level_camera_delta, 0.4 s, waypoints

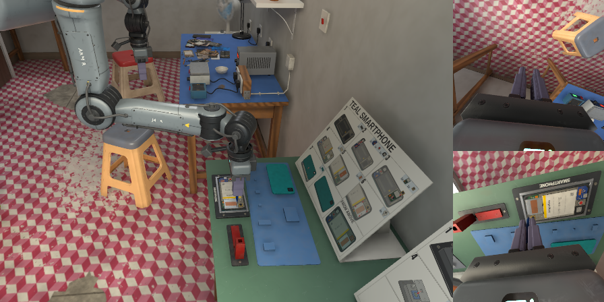R 50 637 705, 1 100 0, -11 0 99, 7. L -324 530 1259, 0 100 -1, -31 1 95, 15. Base. Camera 721, 2 58 82, 100 -3 0

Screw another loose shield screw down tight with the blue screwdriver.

R500498500500500501493 L499500500500500500500 B500500500
